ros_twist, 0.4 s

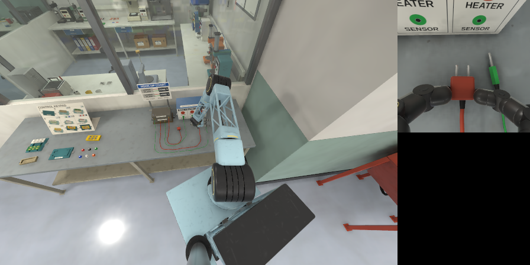R 783 -281 856, 42 -35 -84, -51 -86 11, 29, tips 0 -29 158, 30 110 169, 0 24 158, -30 108 169. Camera 3 167 1970, 50 -28 -82, -49 -87 0

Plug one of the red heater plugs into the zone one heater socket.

twist: {linear: {x: 0.038, y: 0.049, z: 0.138}, angular: {x: 0.04, y: -0.01, z: 0.06}}
gripper: {position: 0.014}
thumb: {thumb_x: 0.000, thumb_y: 0.000, thumb_z: 0.000}
index: {index_x: 0.000, index_y: -0.016, index_z: 0.010}
middle: {middle_x: 0.000, middle_y: 0.000, middle_z: 0.000}
ring: {ring_x: 0.000, ring_y: -0.027, ring_z: 0.013}
